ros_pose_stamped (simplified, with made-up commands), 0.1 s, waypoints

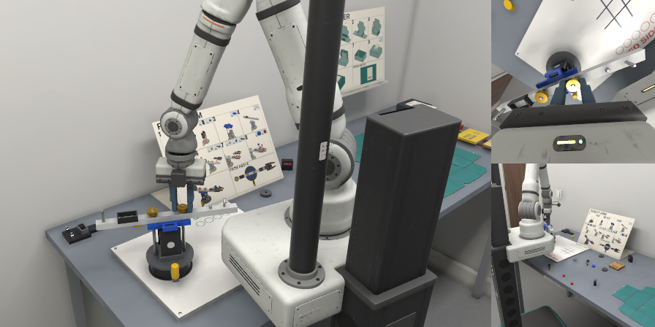R 288 242 188, 0 1 -100, -54 -84 0, 26. Base. Camera -669 625 827, 77 -45 -45, -49 -87 2
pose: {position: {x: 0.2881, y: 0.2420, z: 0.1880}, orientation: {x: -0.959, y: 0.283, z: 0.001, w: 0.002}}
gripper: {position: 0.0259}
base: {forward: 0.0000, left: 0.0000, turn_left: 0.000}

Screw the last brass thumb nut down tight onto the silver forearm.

pose: {position: {x: 0.2873, y: 0.2416, z: 0.1871}, orientation: {x: -0.738, y: 0.675, z: 0.003, w: 0.002}}
gripper: {position: 0.0002}
base: {forward: 0.0000, left: 0.0001, turn_left: 0.000}
